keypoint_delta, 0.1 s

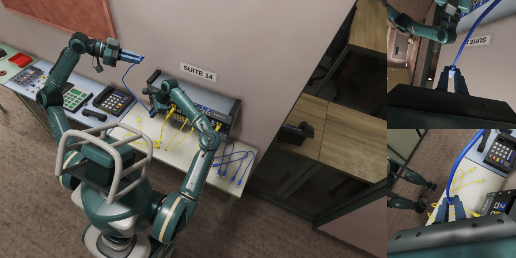R -173 868 715, -47 88 -2, -24 -10 97, 14. L -201 566 745, 93 35 7, -8 0 100, 14. Base. Camera 1929, 3 81 59, 100 -4 0

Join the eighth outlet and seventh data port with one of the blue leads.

R507495487524513525527513497 L510530484484526510486526537
